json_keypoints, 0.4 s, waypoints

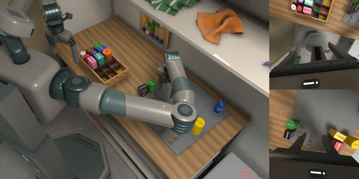R 463 -502 137, 0 1 -100, -23 -97 -1, 72. L 284 10 339, 0 0 -100, 0 -100 0, 128. Base. Camera -333 -711 1177, 55 28 -79, 46 -89 0
{"right": {"points": [462.8, -502.6, 257.4, 473.2, -456.9, 137.7, 451.8, -546.8, 137.1]}, "left": {"points": [284.0, 10.2, 458.8, 283.7, -63.6, 338.7, 283.7, 84.4, 338.9]}, "base": [0.0, 0.0, 0.000]}

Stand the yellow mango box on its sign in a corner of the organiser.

{"right": {"points": [435.8, -635.3, 249.9, 461.1, -596.3, 130.0, 411.7, -674.3, 129.8]}, "left": {"points": [284.1, 10.3, 458.9, 283.8, -63.7, 338.9, 283.8, 84.3, 338.9]}, "base": [0.1, 0.0, 0.000]}
